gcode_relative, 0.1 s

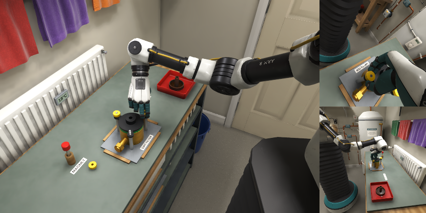R 421 -421 126, 0 0 -100, -7 100 0, 23, tips 15 27 124, 24 65 125, 7 66 125, -10 40 66, -21 40 59. Base. Camera 336 233 756, 3 -74 -67, -100 -6 2

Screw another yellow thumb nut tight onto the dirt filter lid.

G91 G1 X0.4 Y-0.8 Z0.0 A0.1 B0.0 C-4.0 S17.6
M100 (thumb) 0.8 8.3 -2.0
M100 (index) -0.9 -1.9 -0.9
M100 (middle) -1.0 -1.5 -1.0
